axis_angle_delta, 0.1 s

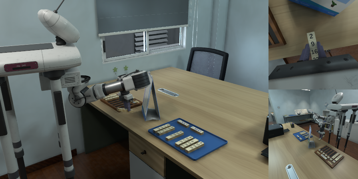R 583 186 833, 12 2 -99, 25 -97 1, 25. Base. Camera 64 -1351 1558, 33 88 -34, 93 -36 -3

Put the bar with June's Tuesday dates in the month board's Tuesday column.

position: -0.1 7.1 0.0; rotation: 0.39 -0.92 0.00 3.9; gripper: 1.9
base: 0.0 0.0 0.0
